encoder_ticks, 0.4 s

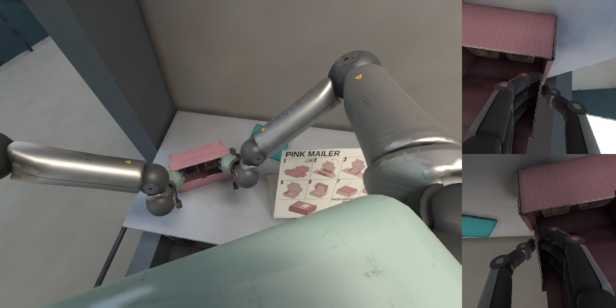R joints 88 30 -132 124 -35 -71 74, 507 -120 114, 75 6 -66, 0 100 9, 1, tips 0 -12 145, 23 6 146, 0 7 147, -23 8 146. L joints 85 22 -125 122 -63 -71 101, 499 102 113, 74 -4 -67, -2 100 -9, 1, tips 0 11 145, 23 -7 147, 0 -8 146, -23 -9 146. Torso joints 799. Base. Head -17 56. Camera 122 -21 733, 53 -16 -83, -30 -96 0
3050,2385,550,3455,1651,1237,2893,1,0,-12,145,23,6,146,0,7,147,-23,8,146,3012,2300,623,3431,1335,1239,3193,1,0,11,145,23,-7,147,0,-8,146,-23,-9,146,799,0,0,2048,1852,2689

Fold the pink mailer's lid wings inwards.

3022,2431,662,3460,1505,1293,2915,18,0,-22,145,23,17,147,0,18,147,-23,18,147,3037,2316,657,3442,1302,1307,3187,16,0,21,145,23,-18,147,0,-17,147,-23,-19,147,799,0,0,2048,1853,2689
